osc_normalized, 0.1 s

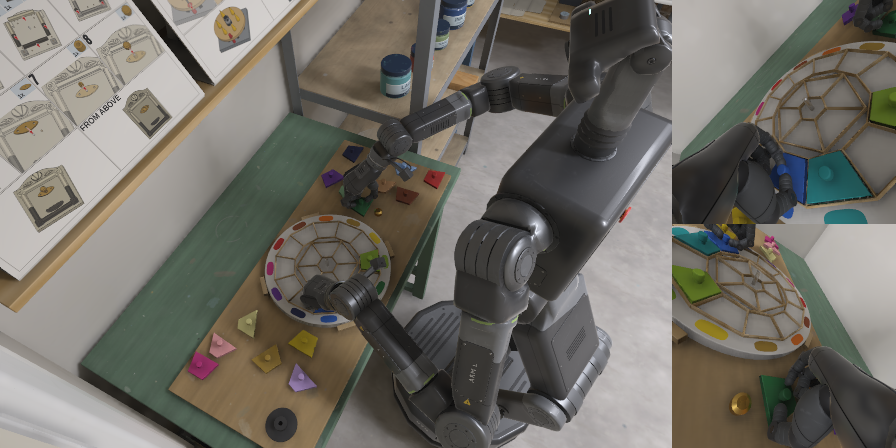R 440 57 19, 0 0 -100, 40 91 0, 15, tips 17 26 106, 17 68 108, 6 44 74, -10 40 66, -21 39 60. L 297 345 37, 0 1 -100, -100 -3 0, 2, tips 18 -34 106, 18 -57 108, 7 -45 63, -10 -42 56, -22 -42 51. Base. Camera -90 641 1051, 42 -39 -82, -73 -68 -6

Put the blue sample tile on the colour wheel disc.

[0.000, 0.000, 0.000, 0.000, 0.000, 0.000, 0.79, 0.000, 0.031, 0.000, 0.006, -0.031, 0.000, 0.000, 0.000, 0.000, 0.000, 0.000, 0.000, 0.000, 0.000, 0.000, 0.000, 0.000, 0.000, 0.000, 0.000, 0.000, 1.00, 0.001, 0.020, 0.012, 0.000, -0.022, 0.013, 0.000, 0.000, 0.000, 0.000, 0.000, 0.000, 0.000, 0.000, 0.000, 0.000, 0.000, 0.000]
